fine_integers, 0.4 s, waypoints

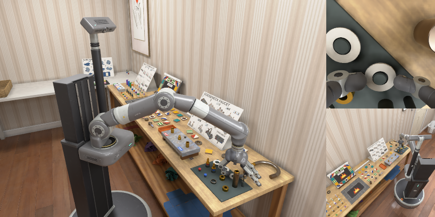R 757 182 17, 1 0 -100, 100 4 1, 37, tips 0 -32 158, 30 123 158, 0 29 160, -30 124 157. Base. Camera 820 -846 822, -39 84 -39, 91 42 -1
75715,18170,1681,21740,22581,116,3694,0,-3169,15773,3034,12341,15804,0,2855,15976,-3034,12399,15748,0,0,0

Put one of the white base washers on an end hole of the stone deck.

74938,18407,4626,21745,22584,103,2194,0,-2769,15673,3034,11276,16621,0,2504,15846,-3034,11374,16603,1,0,-1
